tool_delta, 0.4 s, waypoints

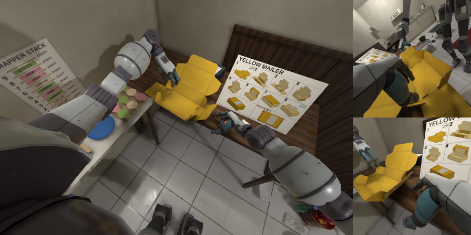R 216 686 396, -64 75 16, 26 2 97, 52, tips 21 9 153, 30 125 155, 8 37 97. L -43 617 659, 13 99 -5, -74 13 66, 42, tips 21 -27 153, 30 -89 155, 6 -89 155. Base. Camera 1520, 0 84 54, 100 0 0

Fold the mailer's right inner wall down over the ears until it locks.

R500498500499501500502t500500500i500505498m500505492 L488516497501507504501t501500500i500500500m500500500 B500500500
